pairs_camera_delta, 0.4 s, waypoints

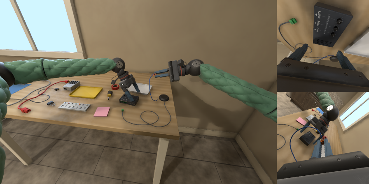R 108 -103 677, -95 13 29, -11 -99 9, 11. L -21 17 732, 47 82 31, 35 -50 79, 98. Camera 466, 0 -85 -53

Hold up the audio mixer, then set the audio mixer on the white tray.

R: position x=+1 y=+0 z=+0 grip=-11 | L: position x=+0 y=+7 z=+4
